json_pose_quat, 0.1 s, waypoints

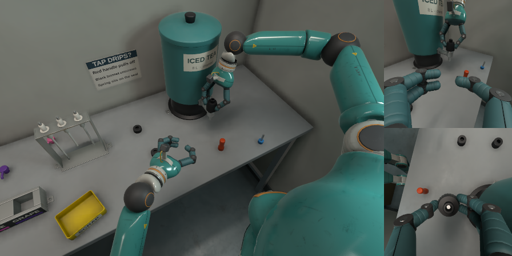R 508 -291 163, 2 34 -94, 100 -5 0, 33, tips 0 -25 145, 12 24 146, -12 26 147. L 459 -77 171, 26 -93 -27, -96 -27 -1, 24, tips 0 21 129, 12 -20 131, -12 -20 131. Base. Camera 174 204 756, 41 -47 -78, -74 -67 1
{"right": {"position": [0.508, -0.291, 0.163], "rotation": [0.120, -0.714, -0.679, -0.127], "gripper": 0.033, "thumb": [0.000, -0.025, 0.145], "index": [0.012, 0.024, 0.146], "middle": [-0.012, 0.026, 0.147]}, "left": {"position": [0.459, -0.077, 0.171], "rotation": [0.364, 0.634, -0.482, 0.483], "gripper": 0.024, "thumb": [0.000, 0.021, 0.129], "index": [0.012, -0.020, 0.131], "middle": [-0.012, -0.020, 0.131]}, "base": [0.000, 0.000, 0.000]}

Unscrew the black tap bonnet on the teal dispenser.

{"right": {"rotation": [0.119, -0.718, -0.674, -0.126], "gripper": 0.018, "thumb": [0.000, -0.004, 0.137], "index": [0.012, 0.010, 0.142], "middle": [-0.012, 0.010, 0.143]}, "left": {"position": [0.459, -0.078, 0.172], "rotation": [0.365, 0.631, -0.486, 0.482]}}
